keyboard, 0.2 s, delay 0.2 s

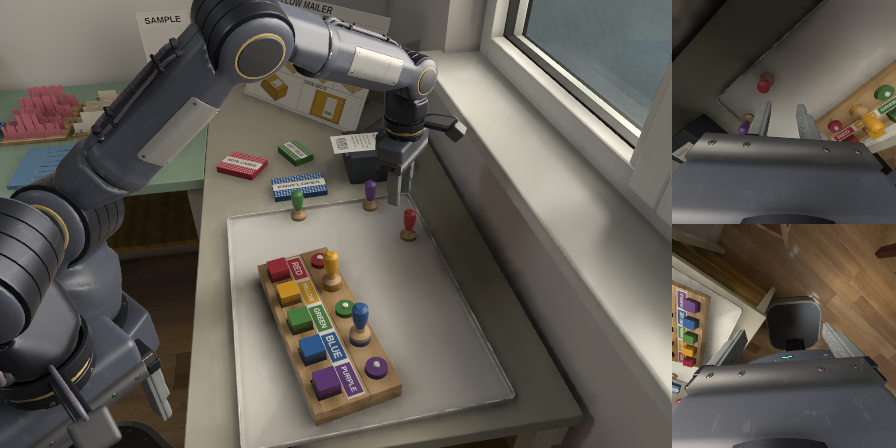R -213 437 224, 0 100 0, -64 0 -77, 110. L 103 553 765, 0 100 0, -51 0 -86, 36. Base. Camera 688, -1 63 77, 100 2 0

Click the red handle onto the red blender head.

L> d4 f15 w5
